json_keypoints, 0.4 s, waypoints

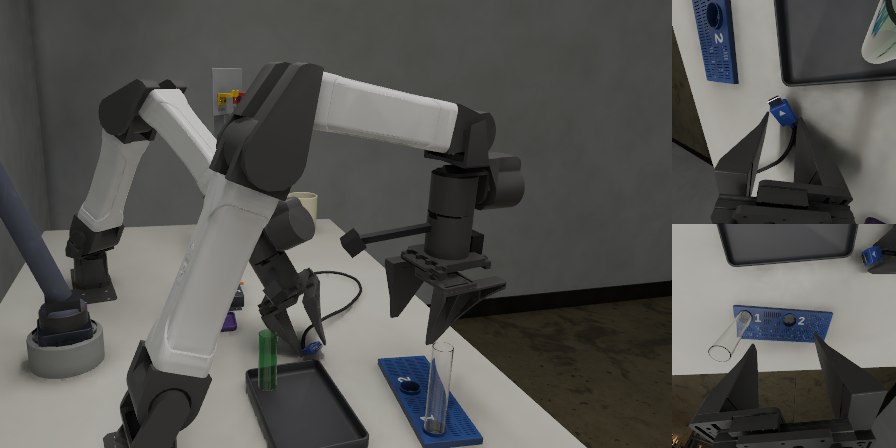R 395 -294 120, 2 3 -100, -1 100 3, 75. L 331 -130 22, 42 -32 -85, -76 39 -52, 38. Camera -11 -821 432, 46 84 -27, 88 -47 4
{"right": {"points": [393.0, -298.0, 240.2, 395.5, -341.9, 118.9, 394.6, -246.9, 121.7]}, "left": {"points": [279.8, -91.9, 123.9, 308.5, -119.2, 7.0, 352.5, -141.6, 37.4]}}

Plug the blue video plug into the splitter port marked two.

{"left": {"points": [270.0, -82.5, 123.2, 295.2, -116.7, 7.3, 339.2, -138.9, 38.0]}}
